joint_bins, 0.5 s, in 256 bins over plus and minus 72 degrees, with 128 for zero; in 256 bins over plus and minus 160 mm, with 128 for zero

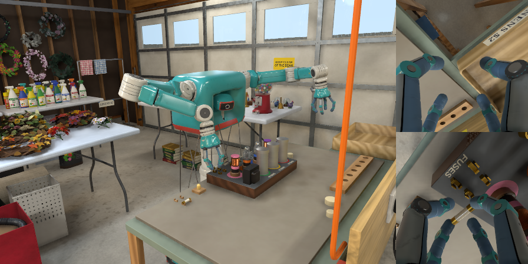R joints 32 104 -48 136 -107 58 -124, 341 -417 100, 27 -2 -96, 96 -4 28, 27, tips 0 -22 123, 23 0 125, 0 19 124, -23 0 125. L joints 77 65 -61 94 -98 97 140, 523 340 208, 14 14 -98, -10 99 13, 63, tips 0 38 123, 38 0 123, 0 -38 123, -39 0 123. Torso joints 429. Base. Camera 995 -1297 546, -62 74 -27, 77 63 -4

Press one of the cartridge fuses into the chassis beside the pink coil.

130 117 129 133 115 138 141 54 128 128 128 128 128 128 128 128 128 128 128 128 128 128 128 128 128 128 128 129 128 128 128 128 128 128 128 128 128 128 128 128 128 128 128 128
